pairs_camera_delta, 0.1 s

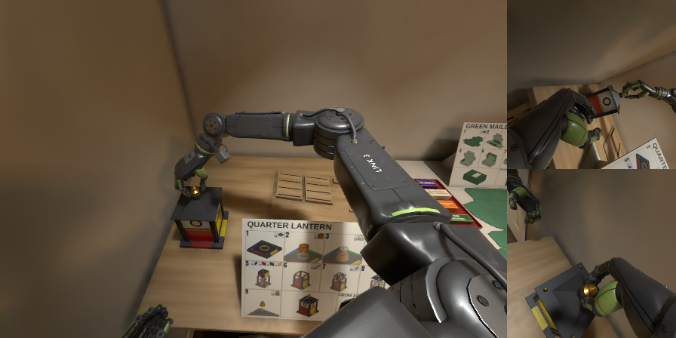R -184 66 600, 0 75 67, -92 26 -29, 20, tips 17 29 124, 24 64 125, 7 64 125, -10 43 56, -22 42 51. L -203 330 422, 62 -58 53, 75 21 -63, 26, tips 15 -27 124, 21 -67 125, 4 -67 126, -12 -68 122, -27 -70 109. Base. Camera 678, 0 -75 -66

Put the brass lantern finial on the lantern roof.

R: position x=+2 y=-2 z=+0 rotation rx=-0.1 ry=+14.6 rz=+13.4 grip=-15 thumb thumb_x=-1 thumb_y=+9 thumb_z=-2 index index_x=-1 index_y=-5 index_z=-1 middle middle_x=+0 middle_y=-7 middle_z=-2 ring ring_x=+0 ring_y=+0 ring_z=+0 little little_x=+0 little_y=+0 little_z=+0 | L: position x=+1 y=+0 z=+0 rotation rx=+0.0 ry=-0.1 rz=+0.1 grip=-1 thumb thumb_x=+0 thumb_y=+0 thumb_z=+0 index index_x=+0 index_y=+0 index_z=+0 middle middle_x=+0 middle_y=+0 middle_z=+0 ring ring_x=+0 ring_y=+1 ring_z=+0 little little_x=+0 little_y=+0 little_z=+0 | base forward=+0 left=+0 turn_left=+0.0
